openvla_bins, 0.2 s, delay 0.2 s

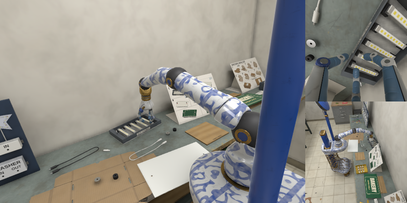R -32 120 1115, 5 91 42, -66 -28 70, 42, tips 0 -29 147, 25 15 146, -25 15 146. Base. Camera 594, -10 -93 -36

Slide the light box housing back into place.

129 135 130 128 128 128 76 128 128 128 128 128 128 128 128 128 128 128 128
